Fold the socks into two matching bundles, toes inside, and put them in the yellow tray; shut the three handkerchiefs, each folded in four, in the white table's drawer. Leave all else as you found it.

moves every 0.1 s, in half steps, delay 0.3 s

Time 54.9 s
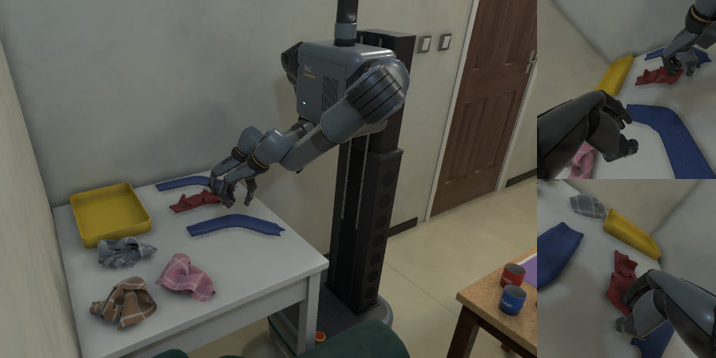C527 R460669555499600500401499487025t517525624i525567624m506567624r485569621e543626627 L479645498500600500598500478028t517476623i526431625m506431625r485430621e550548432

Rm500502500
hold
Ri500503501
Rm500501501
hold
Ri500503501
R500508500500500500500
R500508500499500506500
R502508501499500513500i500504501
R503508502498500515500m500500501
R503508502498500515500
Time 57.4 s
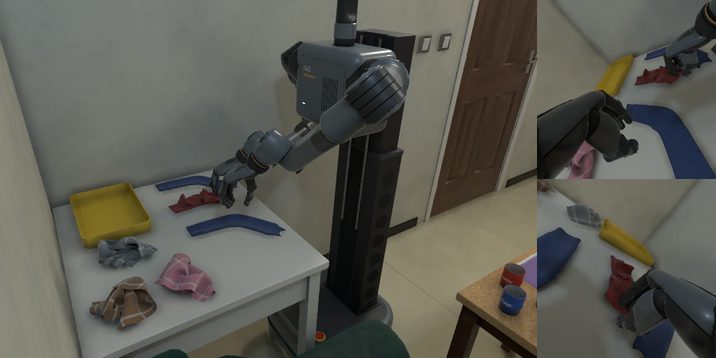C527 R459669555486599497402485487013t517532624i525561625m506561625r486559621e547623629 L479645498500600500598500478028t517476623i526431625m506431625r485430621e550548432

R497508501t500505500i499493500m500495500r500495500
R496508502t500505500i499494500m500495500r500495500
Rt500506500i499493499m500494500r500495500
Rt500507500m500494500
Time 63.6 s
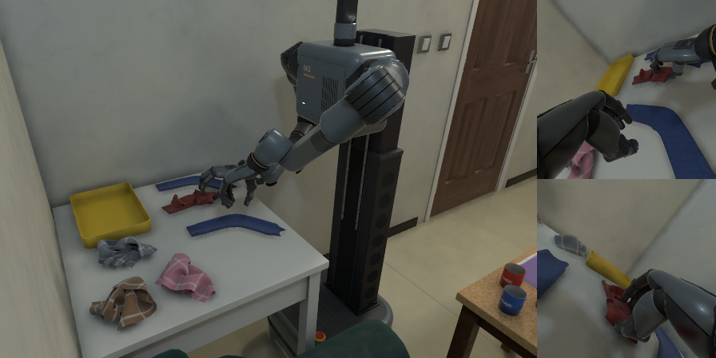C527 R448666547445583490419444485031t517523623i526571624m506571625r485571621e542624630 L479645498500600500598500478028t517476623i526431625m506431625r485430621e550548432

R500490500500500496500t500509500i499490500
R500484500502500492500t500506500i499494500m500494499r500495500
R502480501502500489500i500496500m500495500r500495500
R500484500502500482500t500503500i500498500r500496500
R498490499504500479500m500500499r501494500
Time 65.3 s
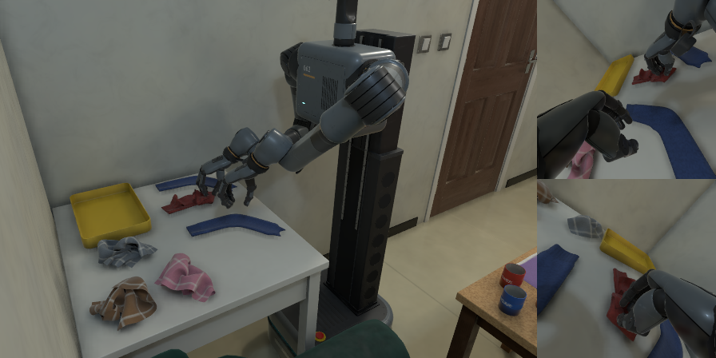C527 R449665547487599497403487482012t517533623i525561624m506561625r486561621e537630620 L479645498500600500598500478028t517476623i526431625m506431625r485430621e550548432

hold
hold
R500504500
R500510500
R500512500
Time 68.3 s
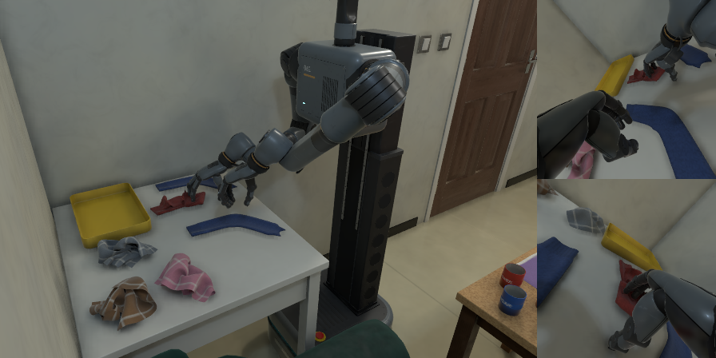C527 R446669546488599497402488482078t516499623i528593625m506594624r483592621e535630619 L479645498500600500598500478028t517476623i526431625m506431625r485430621e550548432

R494502499t501504500m500499500
R492502498
R491502499
R493502500t500503501m500501500
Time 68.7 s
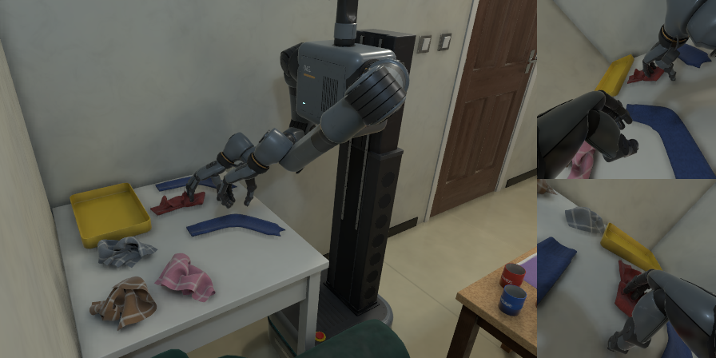C527 R444669546488599497402488482077t517499623i528593625m506591625r483592621e534631619 L479645498500600500598500478028t517476623i526431625m506431625r485430621e550548432

R494502499
R494502499
R493502500m500501500
R493502500
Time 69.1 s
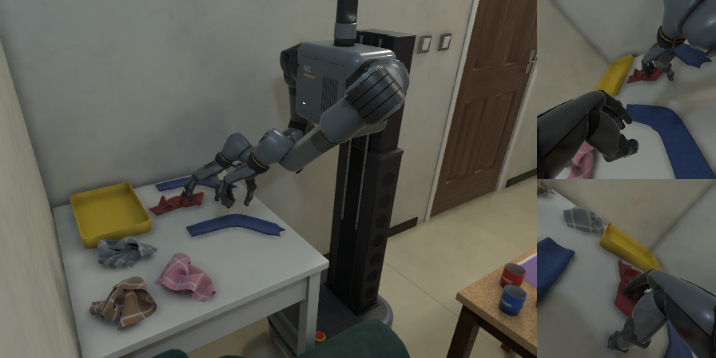C527 R443669545488599497402488482075t517500624i528592625m506591625r483592621e532631618 L479645498500600500598500478028t517476623i526431625m506431625r485430621e550548432

R494502499t500503500m500501500
Rm500501500
hold
Rm500501500
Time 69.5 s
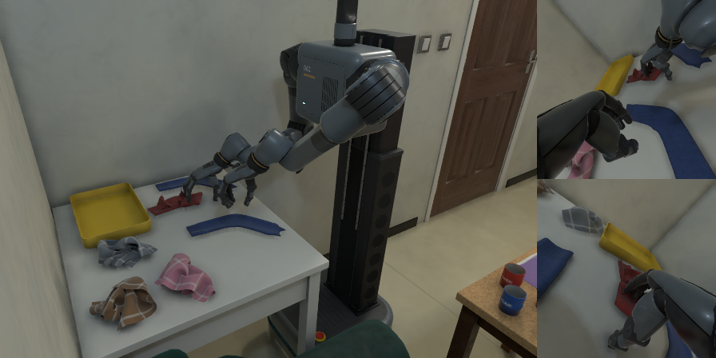C527 R442669545488599497402488482075t517501624i528592625m506592625r483592621e531631617 L479645498500600500598500478028t517476623i526431625m506431625r485430621e550548432

Rt500501500
Rm500501500
Rt500503500i500498500m500498500r500498500
R503502502t500508500i499493500m500492500r501492500
R506502501499500502500t500512500i499489500m500488500r501489500
R508502502500500504500t500512500i499489500m500488500r501489500
R508502502499500506500t500511500i499489500m500488500r501488500
R509504501t500510500i499489500m500488500r501489500
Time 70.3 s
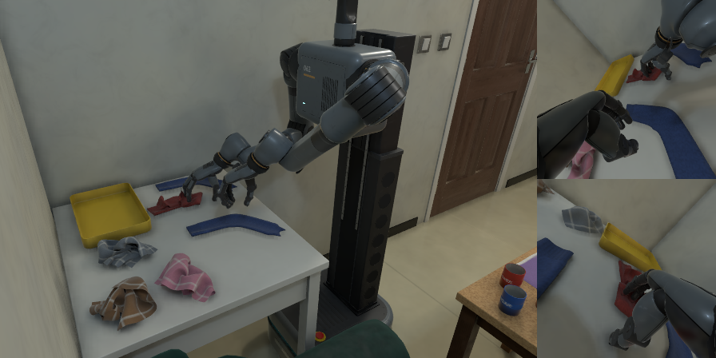C527 R442669545488599497402488482067t517505624i527588625m506589625r484587621e532631617 L479645498500600500598500478028t517476623i526431625m506431625r485430621e550548432

R509504501500500504500t500509500i500495500m500495500r500495500
R506502501t500502500i499494500m500495500r500496500
R506502501500500504500t500503500m500497500
R508502502500500504500i500496499m500498499r500495500
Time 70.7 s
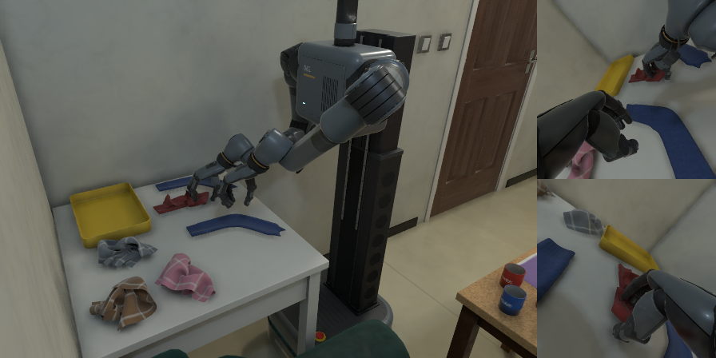C527 R444669546484599496403484482038t517519624i526574625m506574625r485573621e535630619 L479645498500600500598500478028t517476623i526431625m506431625r485430621e550548432

R510504504500500504500t501513497i499491498m500495499r501494500
R508504502t501515497i499490498m500495499r501494500
R508502502500500504500t501510498i499494499
R507502500t500503500m500497500r500496499
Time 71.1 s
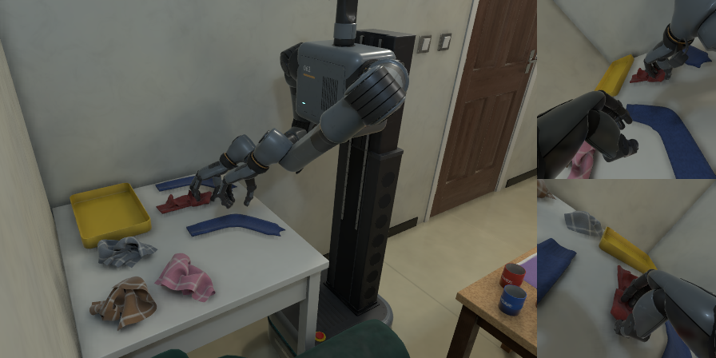C527 R445669546481598496403481482032t517523624i526570625m506572624r485570621e536630620 L479645498500600500598500478028t517476623i526431625m506431625r485430621e550548432

R509504501498500503500t500498501m500498500r500496500
R508504502498500503500t500496501
R508502502500500504500i500500501r500497500
Rt500496501i500501501
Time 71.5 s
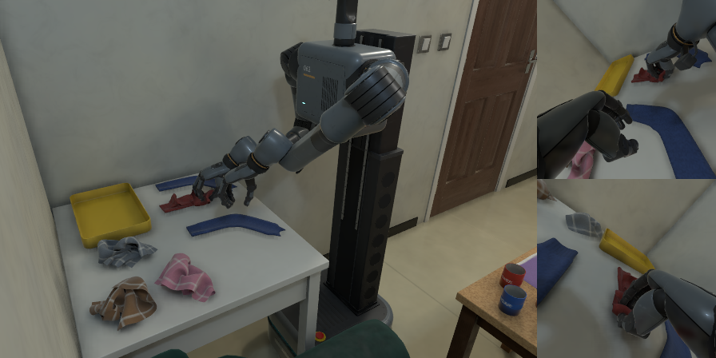C527 R447669546479598496404478482016t517533622i525563623m506568624r486564621e538629621 L479645498500600500598500478028t517476623i526431625m506431625r485430621e550548432

R502504501
hold
Rt499497501
hold
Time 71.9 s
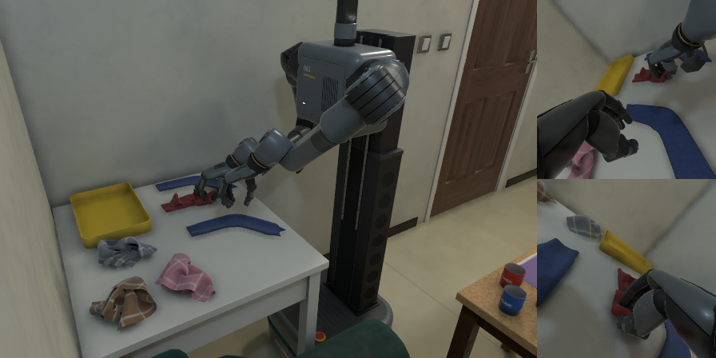C527 R448669546476597495405476482018t517530623i525564624m506567624r486561621e540628622 L479645498500600500598500478028t517476623i526431625m506431625r485430621e550548432

hold
R500504500500502500500t500505499i500496499m500496500r500499500
R499504502500502504500t501517495i499489497m500493499
R497504501498500508500t503530487i499482493m500489496
R497504501496500510500t504530486i499482493m500488496r500498500
R500504500499500509500i499483493m500489496r500498500
R500504500499500509500r500498500
R500504500498500508500t504523488i499482493m500490497r500497500
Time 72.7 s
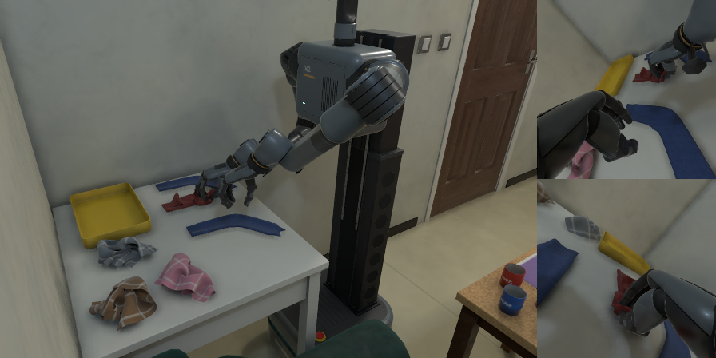C527 R448670546473596495405472483004t517540620i525558623m506563623r486560621e541628622 L479645498500600500598500478028t517476623i526431625m506431625r485430621e550548432

R497504501498500508500t504524488i498481493m500489497
R497504501499500506500i498481492m500489496r500497500
Rt505525487i498480492m500488496
Rt505526486i498479491r500497500
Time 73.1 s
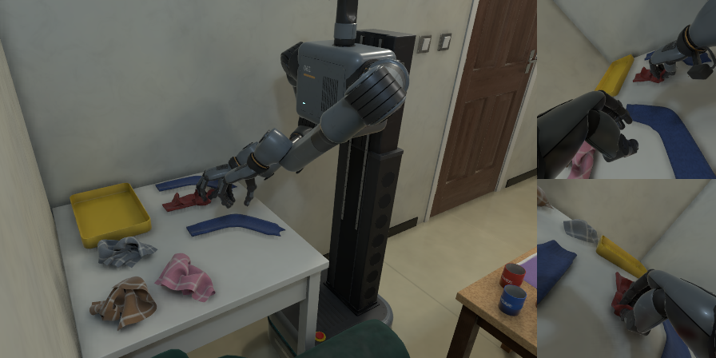C527 R447670546466594493408465483001t517542620i525558624m506561624r487557621e543627623 L479645498500600500598500478028t517476623i526431625m506431625r485430621e550548432

R498506499500500500500
Rt505527486m500488495
hold
Rm500488495r500499500
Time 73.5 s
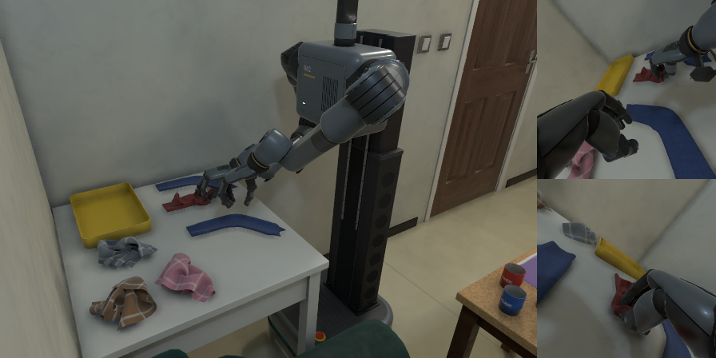C527 R447670546464593493409463483000t517542620i524557624m506560624r487555621e543627623 L479645498500600500598500478028t517476623i526431625m506431625r485430621e550548432

Rt505528486i498479490
Rm500487495
Rr500499500
R500500500500500500500t505528485i498478490r500498500
R497498501499500497500
R496496500501500494500m500486494
R496486500502498489500t505529485i498477490
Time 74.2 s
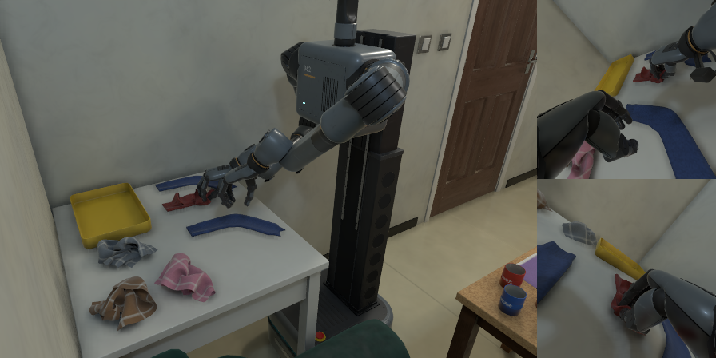C527 R447670546463593493409462483000t517542621i524557624m506559625r487553621e543627623 L479645498500600500598500478028t517476623i526431625m506431625r485430621e550548432

R494476499503498488500
R489472498505496484500r500499499
R488472497504492482500t505530484i498477489m500486494
R486472496505492480500r500499500
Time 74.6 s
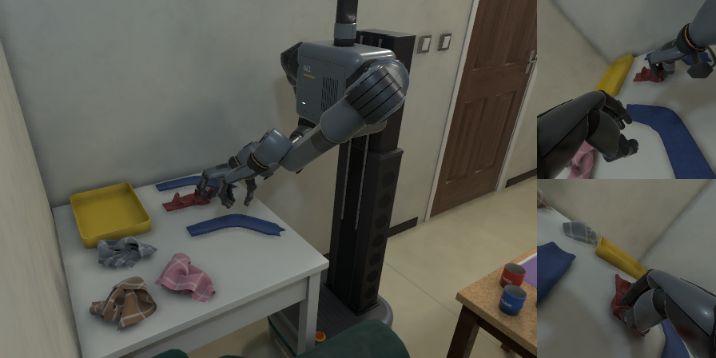C527 R447667546468595493407468482000t517542621i524557625m506559625r487551621e542628622 L479645498500600500598500478028t517476623i526431625m506431625r485430621e550548432

R484474495506492478500i498476489r500499500
R485480493504492482500m500485493
R487486494503494488500
R494490499502498492500t505531483r500499500
